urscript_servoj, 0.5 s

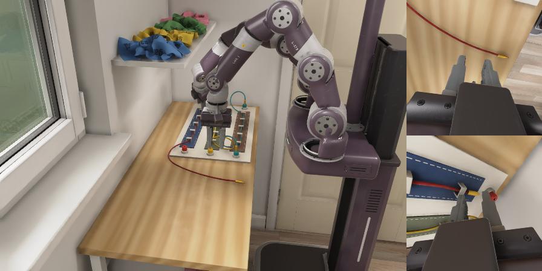R joints 12 39 28 73 -50 42 -12, 522 -404 53, 5 -53 -85, 62 -65 44, 27. L joints -11 20 4 120 0 35 -80, 392 126 129, 0 0 -100, -100 1 0, 30. Torso joints 650. Base. Camera 271 1200 713, 13 -88 -46, -99 -15 0
servoj([0.2119, 0.6778, 0.4888, 1.2733, -0.8740, 0.7257, -0.2104]) # right
rq_move(182) # right
servoj([-0.1845, 0.3444, 0.0761, 2.1019, 0.0022, 0.6152, -1.3965]) # left
rq_move(175) # left
set_torso([0.650])
set_base([0.000, 0.000, 0.0000])

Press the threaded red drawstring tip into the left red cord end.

servoj([0.1599, 0.7768, 0.4347, 1.2845, -1.0965, 0.8519, -0.7564]) # right
servoj([-0.1841, 0.3438, 0.0762, 2.1026, 0.0024, 0.6142, -1.3971]) # left
set_base([0.000, 0.000, -0.0002])
